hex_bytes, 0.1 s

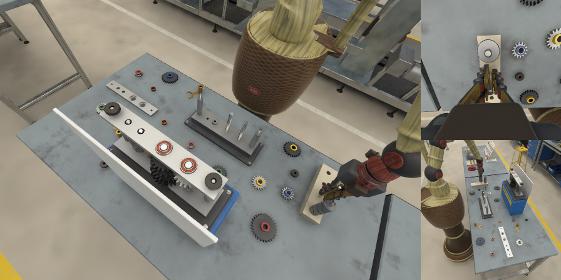R 437 598 168, 0 100 0, -81 -1 58, 6. Base. Camera 675, 7 86 51, 100 -8 0

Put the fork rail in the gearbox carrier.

8018027A9800800800FF4800800800
